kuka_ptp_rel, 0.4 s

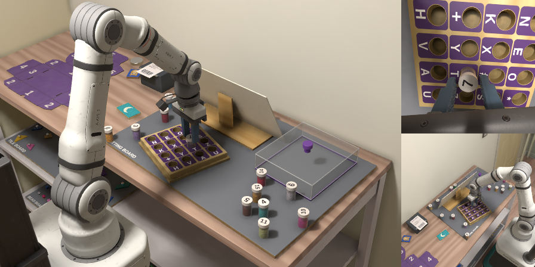R joints -6 15 121 0 44 15, 482 46 76, 0 0 -100, 16 99 0, 35. Torso joints 434. Base. Camera -397 -885 996, 57 58 -58, 68 -73 -5

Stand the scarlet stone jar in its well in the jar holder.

PTP_REL {A1 1.25, A2 -2.43, A3 -1.39, A4 -0.02, A5 3.82, A6 -1.10}
GRIP(42.4)
